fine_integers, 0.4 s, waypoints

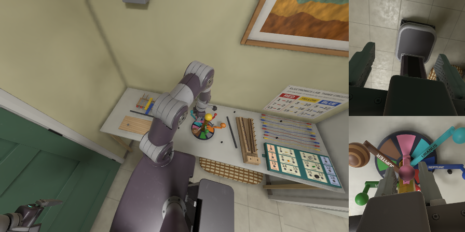R -93 -545 185, 0 0 -100, 32 -95 0, 36. L 422 159 313, 0 0 -100, 0 -100 0, 94. Base. Head -75 58. Camera -42 -69 922, 14 -51 -85, -97 -26 0
-9254,-54543,18549,30975,5089,-60,3566,42223,15917,31275,-31404,-1,15,9400,0,0,0,-13081,10113

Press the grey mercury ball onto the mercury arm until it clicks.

-6733,-55126,22525,30985,5082,-60,4866,42215,15902,31262,-31402,0,19,9400,-9,5,0,-13074,10113
